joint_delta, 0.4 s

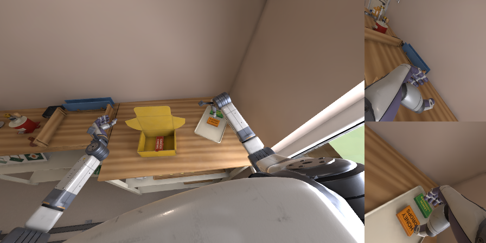R joints 16 29 -9 92 7 -75 27, 579 -392 119, -5 -13 -99, 94 -34 0, 68, tips 15 5 125, 21 88 126, 4 88 126, -13 88 122, -27 91 109. L joints 18 37 -39 89 -40 -31 166, 666 243 181, 77 -58 -26, -60 -80 0, 44, tips 15 -17 125, 21 -76 125, 4 -76 126, -13 -77 121, -27 -79 109. Torso joints 856. Base. Head -18 53. Camera 120 -22 739, 57 -18 -80, -30 -95 0

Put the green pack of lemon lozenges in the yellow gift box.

R653448515240373515630501t500500500i500500500m500500500r500500500l500500500 L499501501501499501501501t500500500i500500500m500500500r500501500 B500500500 E500500
